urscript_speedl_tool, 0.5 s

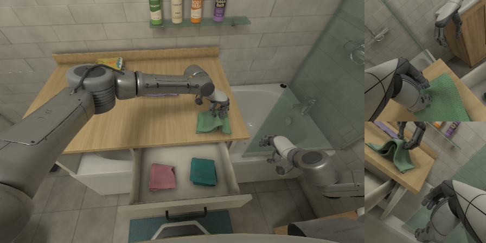R 361 637 326, -2 98 17, -9 -17 98, 54, tips 13 16 134, 25 86 136, 6 86 136, -11 87 131. L 158 580 489, 0 100 0, -100 0 -6, 6, tips 17 -42 133, 25 -64 135, 7 -65 135, -12 -60 132. Base. Head -5 52. Camera 1515, 0 79 61, 100 0 0

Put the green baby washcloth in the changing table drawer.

speedl(in_tool([0.000, 0.000, 0.000, 0.00, 0.00, 0.00]), a=5) # right
rq_move(122) # right
set_thumb([0.000, 0.000, 0.000]) # right
set_index([0.000, 0.000, 0.000]) # right
set_middle([0.000, 0.000, 0.000]) # right
set_ring([0.000, 0.000, 0.000]) # right
speedl(in_tool([0.019, 0.032, -0.095, 0.00, -0.01, -0.23]), a=5) # left
rq_move(255) # left
set_thumb([0.000, 0.000, 0.000]) # left
set_index([-0.001, 0.003, 0.000]) # left
set_middle([-0.002, 0.002, 0.001]) # left
set_ring([0.000, 0.002, 0.000]) # left
set_base([0.000, 0.000, 0.000])
set_head([0.00, 0.00])
